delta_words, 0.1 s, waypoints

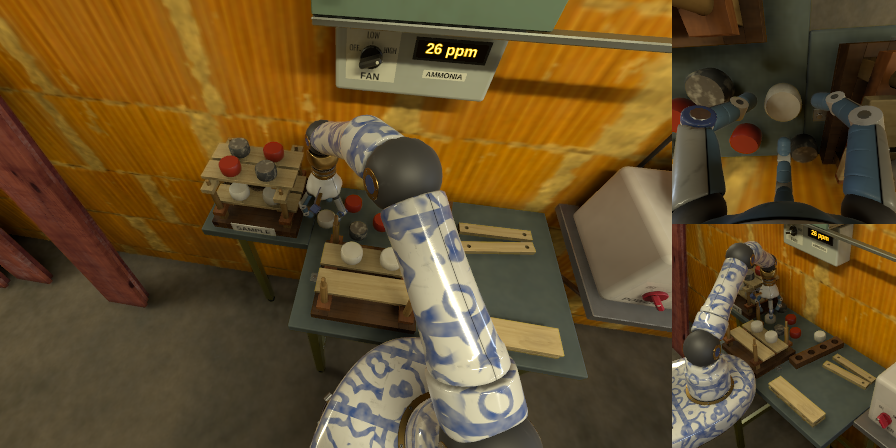R -29 697 536, 0 100 -1, -74 1 68, 70, tips 0 -43 147, 37 21 147, -37 21 146. Base. Head 18 55. Camera 1556, 0 82 57, 100 0 0

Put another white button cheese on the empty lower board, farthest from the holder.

R down 5 cw 1 open 1t500500500i501501500m499500500 B500500500
